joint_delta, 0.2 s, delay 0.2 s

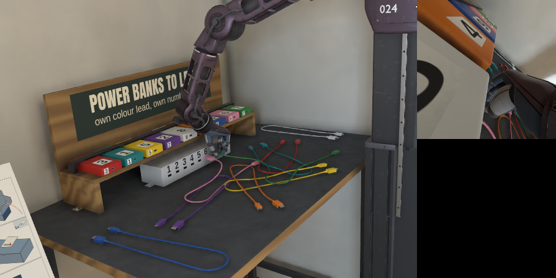R joints 25 73 -108 53 -61 58 -21, 41 -558 874, -9 1 -100, -98 20 9, 7, tips 11 30 103, 21 51 106, 5 48 105, -9 36 47, -18 35 43. Torso joints 873. Base. Camera 1119 244 1322, -76 -59 -29, -59 80 -9

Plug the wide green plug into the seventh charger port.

R494488504463512512478493t507533481i496478489m499483490r500500500l500500500 B500500500
